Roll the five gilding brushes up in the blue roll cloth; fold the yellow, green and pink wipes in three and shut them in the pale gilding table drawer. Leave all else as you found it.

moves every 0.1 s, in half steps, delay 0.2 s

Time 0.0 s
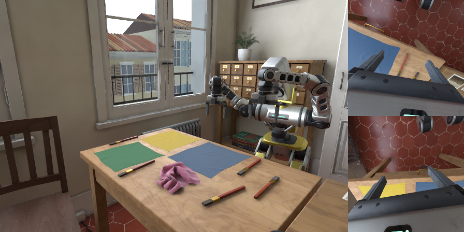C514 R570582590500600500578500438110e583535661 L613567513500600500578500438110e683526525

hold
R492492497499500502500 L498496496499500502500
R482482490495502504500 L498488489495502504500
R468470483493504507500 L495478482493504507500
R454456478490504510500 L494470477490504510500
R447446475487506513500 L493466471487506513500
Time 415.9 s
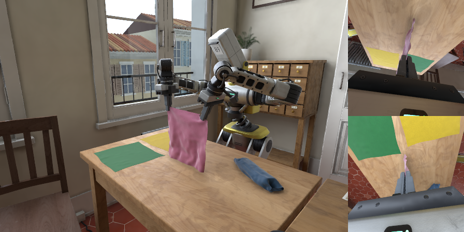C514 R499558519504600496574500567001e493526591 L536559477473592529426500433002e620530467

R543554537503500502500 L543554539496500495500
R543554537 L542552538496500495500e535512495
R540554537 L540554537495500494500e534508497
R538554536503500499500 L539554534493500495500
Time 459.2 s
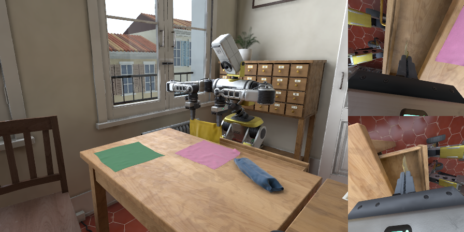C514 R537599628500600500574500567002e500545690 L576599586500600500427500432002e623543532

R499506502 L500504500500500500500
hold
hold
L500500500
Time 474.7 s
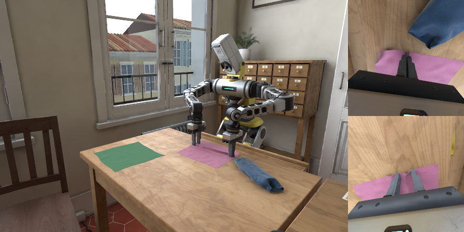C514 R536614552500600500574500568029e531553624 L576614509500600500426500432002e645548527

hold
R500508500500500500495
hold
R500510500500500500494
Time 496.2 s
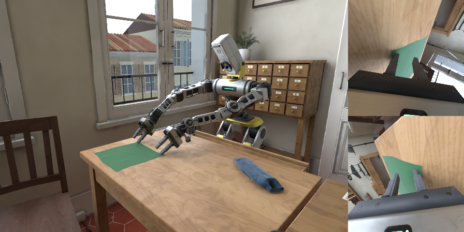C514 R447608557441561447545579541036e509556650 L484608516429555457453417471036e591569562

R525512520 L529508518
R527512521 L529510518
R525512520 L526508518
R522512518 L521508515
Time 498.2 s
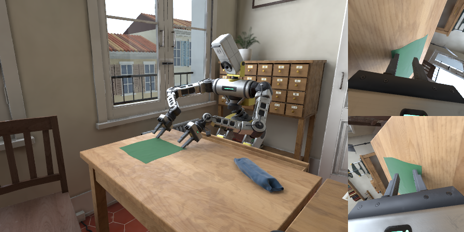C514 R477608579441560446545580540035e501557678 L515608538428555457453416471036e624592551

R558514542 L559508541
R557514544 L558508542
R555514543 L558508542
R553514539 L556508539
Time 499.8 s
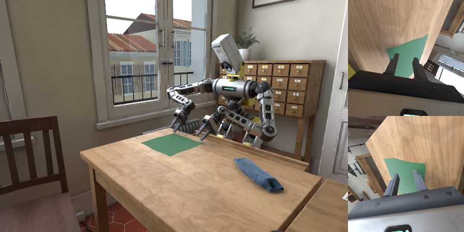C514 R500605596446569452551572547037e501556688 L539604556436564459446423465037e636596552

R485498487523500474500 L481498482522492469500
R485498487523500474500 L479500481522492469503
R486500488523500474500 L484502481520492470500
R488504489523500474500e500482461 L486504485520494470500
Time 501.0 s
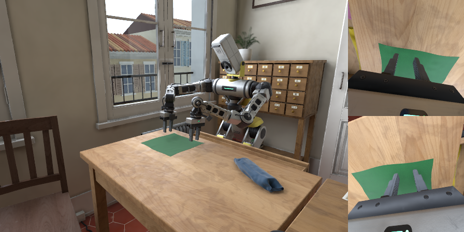C514 R492607590496600497574505567037e503549663 L531606547496600496425494434040e601576555

L498502499503498495500
L500500500
hold
L501500498500500500500
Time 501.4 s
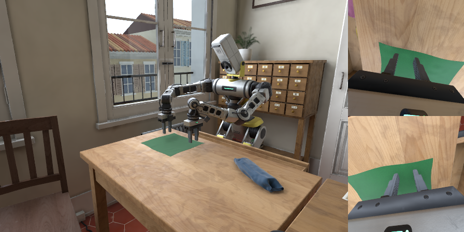C514 R492608589501600501574499568037e504550660 L531607547501600500426501433040e599573556

hold
L500502500
R496510502 L500512500
R492522504 L499524497
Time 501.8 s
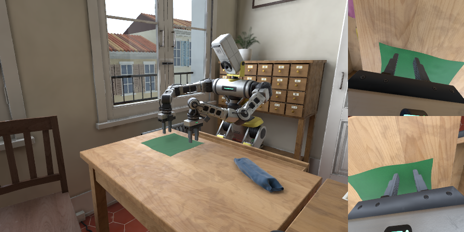C514 R492608589500600501574499568037e504550660 L531607547501600500426501433040e599573556

R489528505497502501500 L501530496499500502500
R491526503 L499530497
R493516503 L500518500
hold
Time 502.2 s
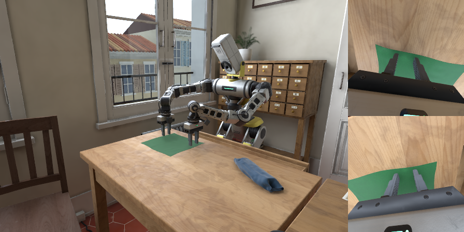C514 R490613590500600500574500567037e504552661 L531613546500600500426500433040e600576556

L500500500
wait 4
R503498499
hold
hold
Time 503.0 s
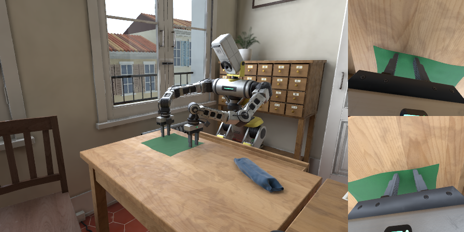C514 R490614590500600500574500567037e504552661 L531614546500600500426500433040e600576556

hold
R500502500 L500502500
R500506500 L500504500
R500508500 L500506500
R500508500 L500508500500500500497
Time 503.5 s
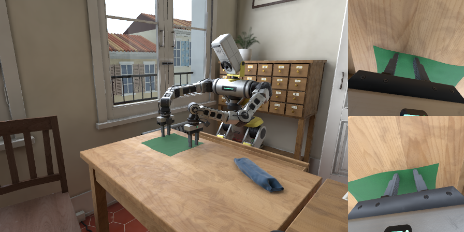C514 R490614590500600500574500567037e504553661 L531614546500600500426500433040e600576556

R500510500500500500496 L500508500500500500492
hold
hold
L500510500
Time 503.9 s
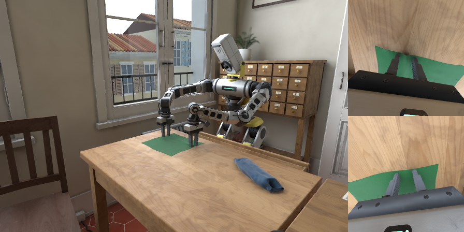C514 R490614590500600500574500567033e504553661 L531614546500600500426500433032e600576556

R500510500500500500494 L500510500500498500496
L501508498
hold
hold
R500510500500500500495 L500508500500500500494
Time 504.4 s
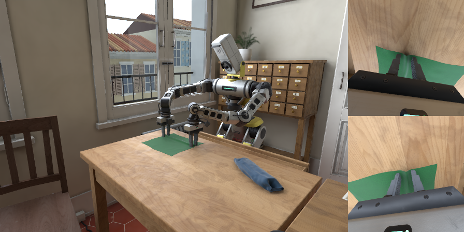C514 R490614590500600500574500567028e504553661 L531614546500600500426500432028e600576556

hold
hold
hold
R498510499500500500494 L501508498501500498495
hold
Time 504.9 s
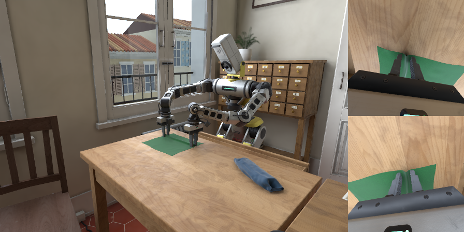C514 R490614590500600500574500567023e504553661 L531614546500600500426500433022e600577556

L498508499500500500500
hold
R499510502500500500495 L501510498500500500494
hold
L501508498
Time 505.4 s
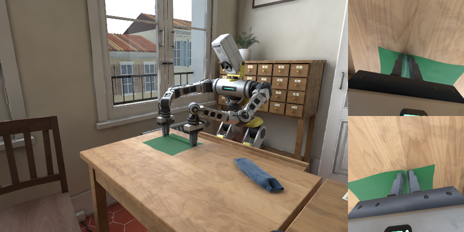C514 R490614590500600500574500567013e504553661 L531614546500600500426500433012e600576556

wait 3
R499510502501500498494 L501508498501500498494
R499510502501500498494 L501508498501500498494
hold
hold
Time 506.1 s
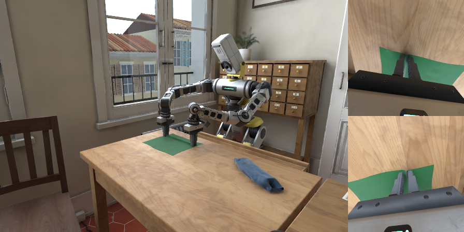C514 R490614590500600500574500567005e504553661 L531614546500600500426500433003e600576556

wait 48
R500508500
R500506500 L500504500
R500504500500500500495
L500504500500500500495
hold
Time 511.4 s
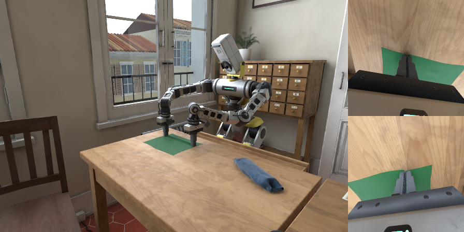C514 R490614590500600500574500567004e504553661 L531614546500600500426500433003e600576556

hold
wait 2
R499490502 L501490498
R499474502 L500472500
R502456501 L500454500
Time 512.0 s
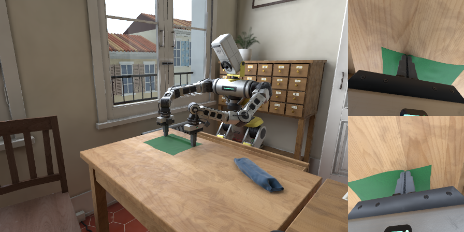C514 R490614590500600500574500567002e503552661 L531614546500600500426500433002e600576556

R503444502502500501500 L502442501
R503434502 L502434501e491464484
R503430502 L502428501e494450477
R504428505 L505426503e495446475
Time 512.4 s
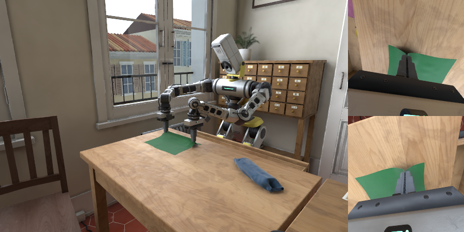C514 R490603591500600500574500567002e503547662 L531603546500600500426500433002e599571554

R505426506501500498500 L507426505e498442474
R508428506 L508428506e504438473
R510430507 L510430507e508434474
R514432512 L516432511e510434475
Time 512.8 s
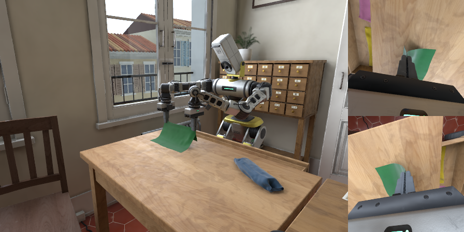C514 R491587592500600500574500567002e502540662 L532587547500600500426500433002e599558548

R520432516 L521432515e516438477
R529438525e498466520 L530438523e520444475
R539446532e498456530 L539446532e529448479
R544468538e496472538 L546466536e535462478
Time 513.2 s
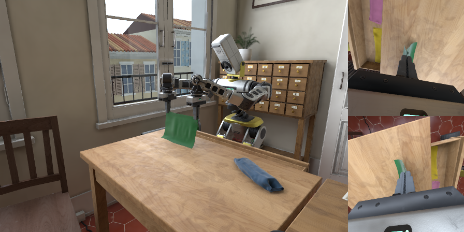C514 R495572595500600500574500567002e502533665 L536571550500600500426500433002e603544543

R549488541e494492540 L549488538e537474474
R553500543 L554500542e541478475
R558502547 L558502547e542472478
R556502549 L559502548e542468481
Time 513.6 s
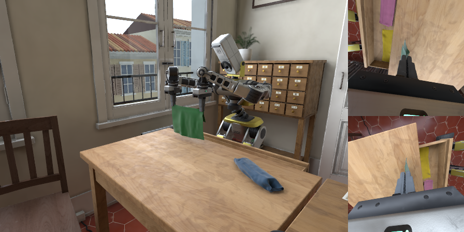C514 R506566603500600500574500567002e501529674 L546566558500600500426500433002e611537537

R556504549 L559504548e540468484
R556510549 L558510547e537466489
R555520547 L556520546e532470493
R553532546 L554532545e527486492
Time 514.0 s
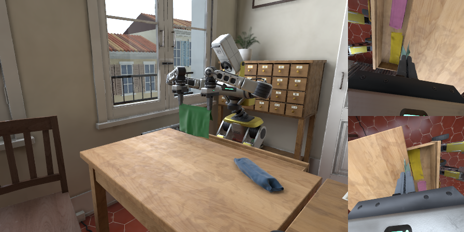C514 R518566614500600500574500567002e500530683 L559566569500600500426500433002e620530534

R548540543 L551540542501500498500
R539546534 L539546534
R531552529 L531550526
R524558521 L524558521
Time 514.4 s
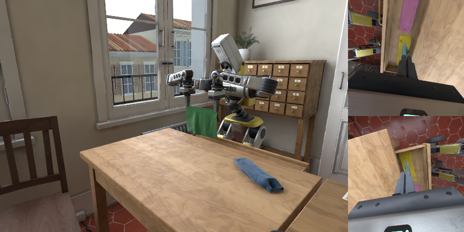C514 R529574624500600500574500567002e500533689 L570573579500600500426500432002e625530532

R519564518 L519564518
R514566512 L514564512
R509560508 L510560507
R505548506 L505548503
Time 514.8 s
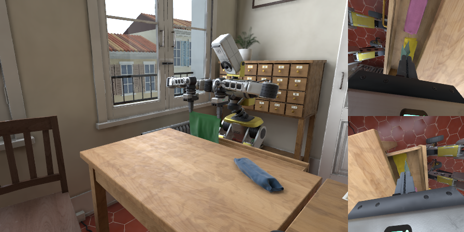C514 R534586628501600501574499567002e500539691 L576586583501600501426501432002e625536531

R502536501 L502534501
R500520500 L500518500
L498508499
hold
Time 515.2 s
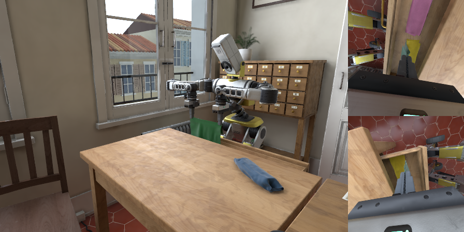C514 R536596629501600501574499567002e500543692 L577595584501600501426501432002e625541531

hold
hold
hold
hold
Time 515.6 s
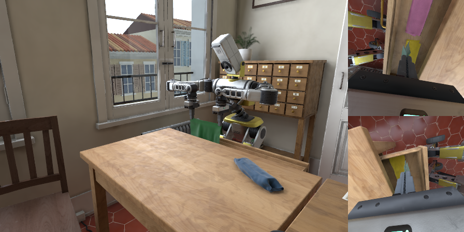C514 R536596629501600500574499567002e500543692 L577596584501600501426501432002e625541531

hold
R498512499499500502500 L498508499499500502500
R498522499 L497520498496500502500
R497532498498498503500 L495530497495500504500
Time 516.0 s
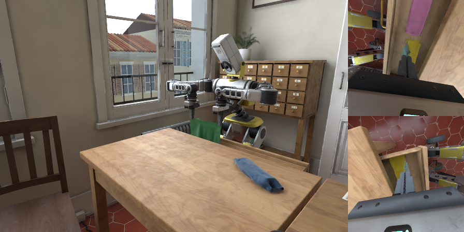C514 R536596629501600500574499567002e500543692 L577596584501600501426501432002e625541531

R493540495497498505500 L492536497497502505500
R492544494495500507500e501512498 L490540493495502507500
R487546491494500508500 L487542491492500509500
R481542482490500510500 L480542484489500512500
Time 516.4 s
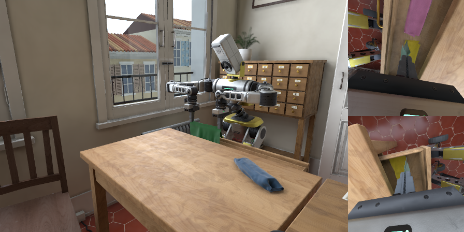C514 R535603629498600498574503568002e500546692 L576602584498600498426497433002e625545531

R474540477489500512500 L474540477488502514500e495510504
R473540476488500514500 L471540475488502514500e496510502
R471540475487500515500 L469538474488500514500e495516504
R471538475487500515500 L471538475487500515500e498522503
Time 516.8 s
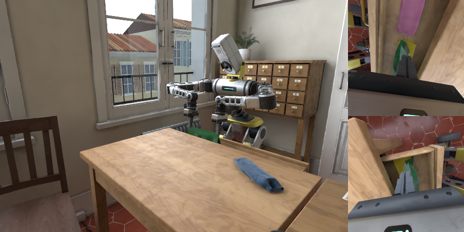C514 R531612625490599491573513567002e500550692 L572611580490599490427486433002e624548531

R473538476487500515500 L473538476486500517500
R473540476486500517500 L473538476484500516500
R473540476487500515500 L473536476484502516500
R476536479488498514500 L476534479488502514500
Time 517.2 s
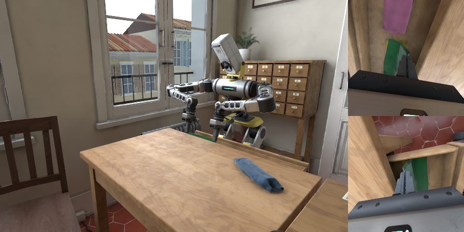C514 R525620619479596482571528565002e501555691 L566620574480596481429472435002e623552532

R480530484490500510500 L480530484490500510500
R485524487493500507500 L484522489493500507500
R488518492497500505500 L487516491495500507500
R495508497498500503500
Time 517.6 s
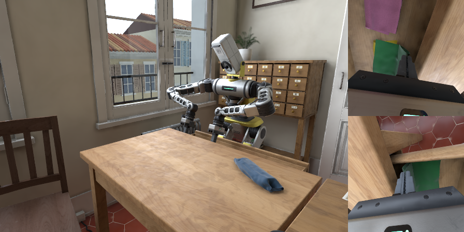C514 R520627615471592474568539562002e501559690 L561627570472592473432461438002e623556533

R498502499
hold
hold
hold
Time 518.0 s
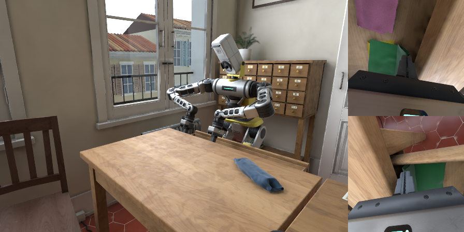C514 R519629614470591473567541562002e501559690 L560628570470591472433459438002e623557533

hold
hold
hold
hold
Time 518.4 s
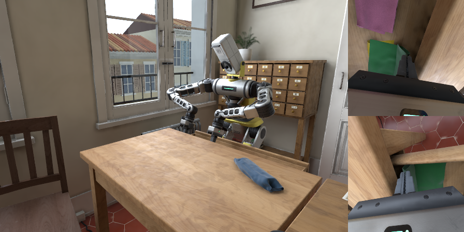C514 R519629614470591473567541562002e501559690 L560628570470591472433459438002e623557533

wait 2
R505504503 L503504502
R509508508501500498500 L507510505501500498500
R514510512502500497500 L510514510502500497500
R514512515505500496500 L514516512503500495500
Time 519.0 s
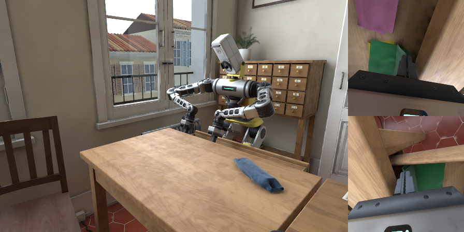C514 R520630615470592473567540562002e502560690 L561629570470591473433459438002e623558533

R518518517506500495500 L517520514505500493500
R520520516507500493500 L517522514507500493500
R519522518508500491500 L519522515508500491500
R518524517510500490500 L520522516510500490500
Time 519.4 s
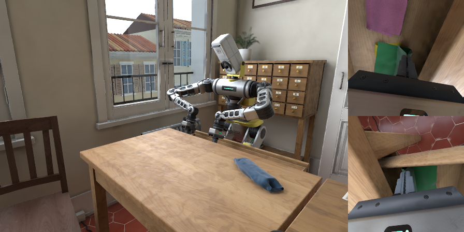C514 R524633619474594477569535563002e502561690 L564633573474594476431465437002e623560534

R518524517512500486500 L519524518512500486500
R519524518513500485500 L519524518513500485500
R521524519514500483500 L519524518514500483500
R522522518517500482500 L520522516515500481500
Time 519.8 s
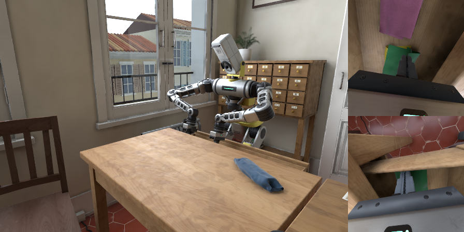C514 R528639623483597485572522566002e502563690 L568638577483597485428477434002e623563534

R517520514516500484500 L519520515516500484500e497500501
R514518515513500485500e498500489 L515520513515500486500e499502502
R512514511511500488500 L510514510511500488500
R507510507507500493500 L509508508507500490500
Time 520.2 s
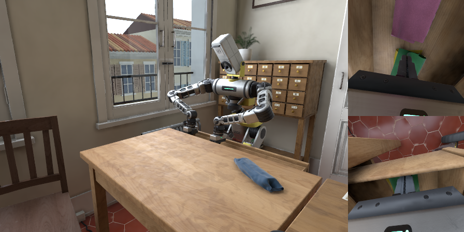C514 R532643626496600496574505568002e502564688 L572643580496600496426494433002e623564535

R504506505503500495500
L502502501
hold
hold
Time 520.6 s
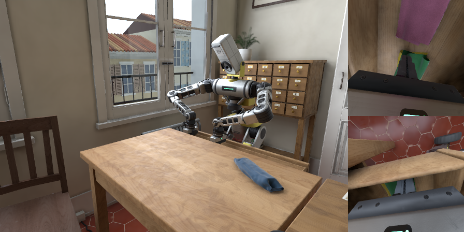C514 R533645627500600500574500568002e502564687 L573644582500600499426499433002e623565535

R500500500502500501526 L500500500500500500526
hold
R500498500500500500500
hold
hold
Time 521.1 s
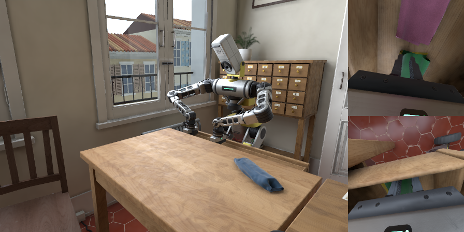C514 R533645627500600500574500568028e502564687 L573645582500600499426499433028e623565535

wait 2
R503498502 L503496502
R505494503 L507492505
R505486506 L505486506
R505476506 L504476505
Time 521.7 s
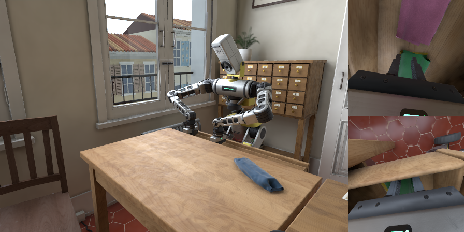C514 R534644628500600500574500568028e502564687 L574644582500600499426499432028e623564535

R503460502 L503460502
R502442501 L503442502
R502422501 L502424501
R500408500 L500410500
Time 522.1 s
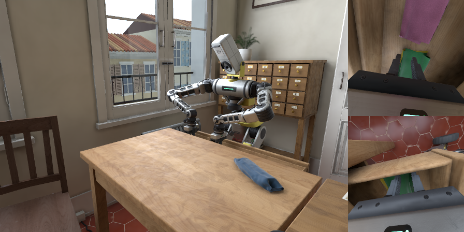C514 R534637628500600500574500568028e502560689 L575637583500600499426499433028e624560534

R500402500 L500402500e503444488
R500404500 L500402500e501440491
R500414500 L500414500
R500430500 L500430500
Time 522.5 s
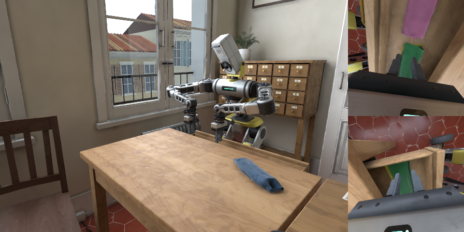C514 R535617629499600500574501568028e500551691 L575616583499600499426499433028e624549531

R500452500 L500452500
R500472500 L500472500
R500488500 L500488500
hold
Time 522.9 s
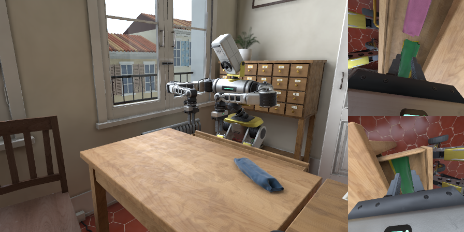C514 R535603629500600500574500568028e500546692 L575603583500600499426499433028e625543531

hold
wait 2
L497502501
hold
hold
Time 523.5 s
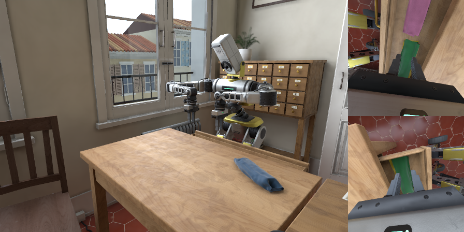C514 R535602629500600500574500568028e500546692 L575602583500600499426499433028e624543531

hold
L513502509501500498500
L529504522501500496500
L542508531500500490500
L553514536499502487500
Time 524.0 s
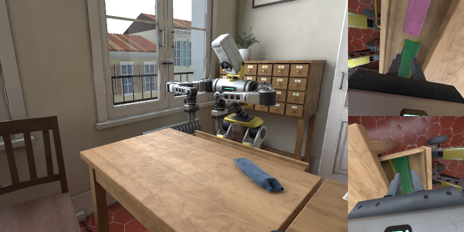C514 R535602629500600500574500568028e500546692 L577602584501600500426500432028e624543531

L560522536500502486500
L564526534500500486497
L563532529499500487500
L560536522498502489500
